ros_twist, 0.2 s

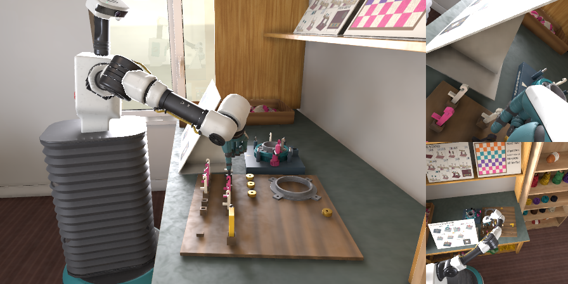R 416 -529 82, 0 0 -100, 33 94 0, 7, tips 15 31 125, 15 62 125, 6 44 74, -10 40 66, -22 39 60. Base. Camera 160 -1371 477, 22 91 -34, 97 -24 -2

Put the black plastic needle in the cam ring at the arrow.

twist: {linear: {x: 0.000, y: 0.000, z: 0.000}, angular: {x: 0.00, y: 0.00, z: 0.00}}
gripper: {position: 0.000}
thumb: {thumb_x: 0.000, thumb_y: 0.000, thumb_z: 0.000}
index: {index_x: 0.000, index_y: -0.008, index_z: 0.000}
middle: {middle_x: 0.000, middle_y: 0.000, middle_z: 0.000}
ring: {ring_x: 0.000, ring_y: 0.000, ring_z: 0.000}
little: {little_x: 0.000, little_y: 0.000, little_z: 0.000}
cmd_vel: {linear: {x: 0.000, y: 0.000}, angular: {z: 0.00}}
